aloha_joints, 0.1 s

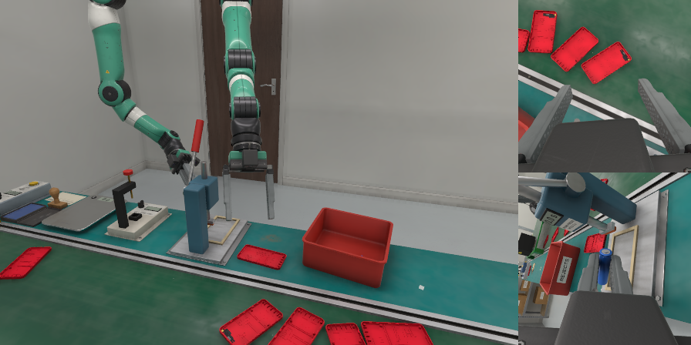R joints -81 -10 62 93 55 8, 234 13 891, 87 30 -39, -21 -50 -84, 13. L joints -7 40 35 0 -40 7, 572 129 957, 57 -7 -82, -2 -100 7, 80. Torso joints 466. Base. Camera 1129 18 1274, -91 21 -36, 23 97 0
[-0.123, 0.690, 0.617, -0.002, -0.698, 0.122, 1.00, -1.414, -0.180, 1.081, 1.621, 0.953, 0.133, 0.16, 0.466, 0.000, 0.000, 0.000]

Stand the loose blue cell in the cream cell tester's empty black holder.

[-0.123, 0.690, 0.618, -0.002, -0.698, 0.123, 1.00, -1.584, -0.194, 1.057, 1.850, 1.249, -0.187, 0.00, 0.466, 0.000, 0.000, 0.000]
